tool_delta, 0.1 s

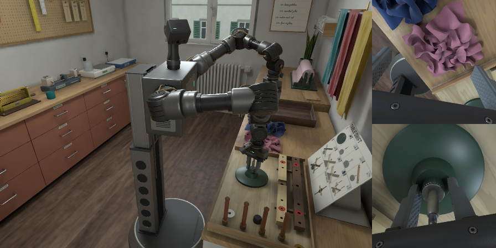R 328 722 947, 0 100 0, -69 0 72, 37. L 507 517 1361, 0 100 0, 42 0 -91, 110. Base. Camera 789, 0 45 89, 100 0 0

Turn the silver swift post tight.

R500499500500500436500 L500500500 B500500500
